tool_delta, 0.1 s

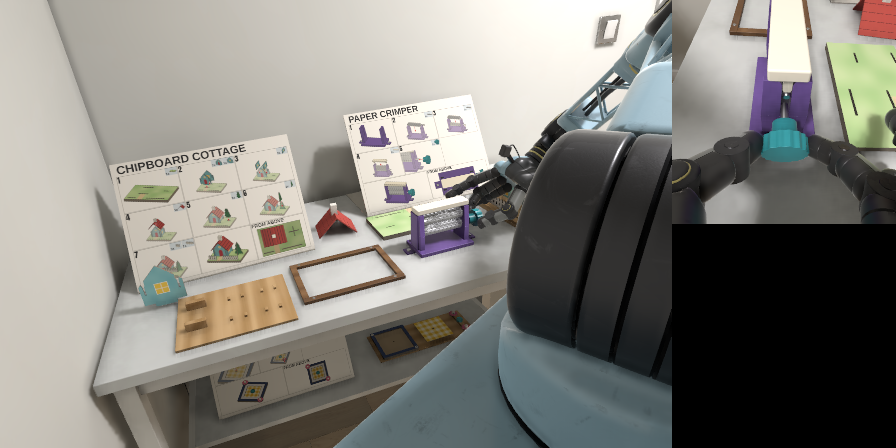R 304 458 912, -77 61 -20, -26 -2 96, 34, tips 0 -29 175, 30 96 176, 0 28 178, -30 103 173. Camera 513, -4 44 90, 100 10 0

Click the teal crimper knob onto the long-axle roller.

R499500499500500500494t500499500i500500500m500500501r500501500
